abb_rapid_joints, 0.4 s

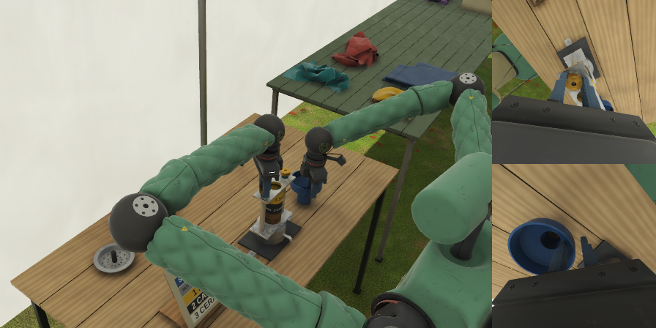R joints 121 56 -124 125 -81 75 5, 623 -265 92, 0 -1 -100, -85 53 -1, 26. L joints 115 29 -99 114 -69 84 -39, 626 -20 233, 0 0 -100, 85 -53 0, 27. Torso joints 453. Base. Camera -121 862 1169, 55 -59 -59, -71 -70 4
T_ROB_R: MoveAbsJ [121.2,56.0,-124.2,125.4,-81.0,74.7,5.1], vmax, fine, tool0;
T_ROB_R: g_MoveTo 25.9;
T_ROB_L: MoveAbsJ [114.7,28.9,-99.0,114.3,-69.3,84.2,-39.0], vmax, fine, tool0;
T_ROB_L: g_MoveTo 27.0;
Set_torso [452.8];
Set_base [0.0,0.0,0.0];

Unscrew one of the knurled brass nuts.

T_ROB_R: MoveAbsJ [121.2,55.7,-124.0,125.4,-81.0,74.6,5.3], vmax, fine, tool0;
T_ROB_R: g_MoveTo 26.5;
T_ROB_L: MoveAbsJ [114.8,28.7,-99.1,114.2,-69.3,84.5,-39.1], vmax, fine, tool0;
T_ROB_L: g_MoveTo 0.0;
Set_base [0.1,0.0,0.0];
